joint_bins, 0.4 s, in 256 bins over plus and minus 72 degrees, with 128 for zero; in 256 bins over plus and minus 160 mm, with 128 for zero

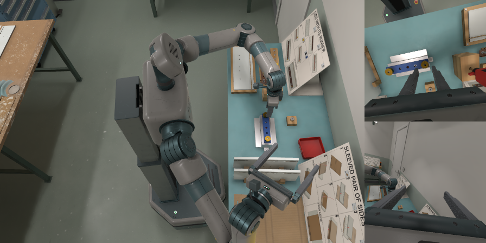R joints 34 49 42 134 -77 89 -2, 446 -366 1416, 73 67 -12, 68 -71 17, 128. L joints 72 29 -82 112 -106 95 -111, 531 92 964, 0 0 -100, 21 98 0, 45. Torso joints 807. Base. Camera 172 -716 2300, -6 52 -85, 99 -8 -12

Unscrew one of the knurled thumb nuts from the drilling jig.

128 128 128 128 128 128 128 255 128 128 128 127 128 128 128 89 128 128 128 128
